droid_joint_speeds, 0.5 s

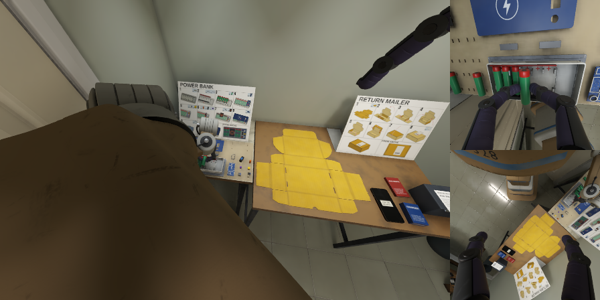R joints 161 -20 -132 58 15 95 156, 278 58 600, 0 0 -100, 0 100 0, 126, tips 0 -74 146, 0 74 147. L joints -18 25 6 110 58 -112 84, 170 485 55, -15 12 -98, 77 -61 -19, 13, tips 0 15 146, 0 -14 146. Torso joints 674. Base. Head 60 52. Camera 50 68 684, 30 53 -79, 87 -50 0

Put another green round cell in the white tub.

[0.00, 0.00, 0.00, 0.00, 0.00, 0.00, 0.00, 0.00, 0.000, 0.000, 0.000, 0.000, 0.000, 0.000, 0.06, -0.08, 0.03, -0.13, 0.00, 0.07, -0.11, 1.00, 0.000, 0.000, 0.000, 0.000, 0.000, 0.000, 0.000, 0.000, 0.000, 0.000, 0.00, 0.00]
